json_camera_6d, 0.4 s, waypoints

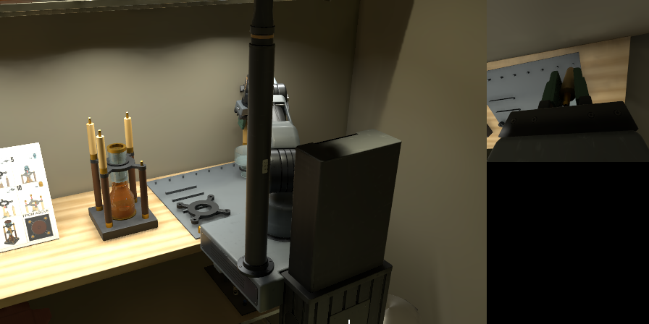R 6 -150 2037, -20 70 68, 88 -19 44, 21. Base. Camera 880, 2 -91 -41
{"arm": {"position": [0.006, -0.150, 2.037], "rotation": [-0.439, -0.686, 0.580, 0.876, -0.186, 0.444], "gripper": 0.021}, "base": [0.000, 0.000, 0.000]}

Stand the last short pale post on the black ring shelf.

{"arm": {"position": [-0.064, -0.180, 1.905], "rotation": [-0.560, -0.654, 0.509, 0.791, -0.240, 0.562], "gripper": 0.000}, "base": [0.000, 0.000, 0.000]}
